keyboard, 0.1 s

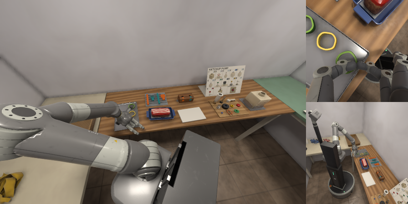R -174 752 444, 32 92 21, 70 -8 -71, 0, tips 0 -13 158, 30 107 170, 0 8 160, -30 104 172. Base. Head -62 48. Camera 803, 0 74 67, 100 0 0

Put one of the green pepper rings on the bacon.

-
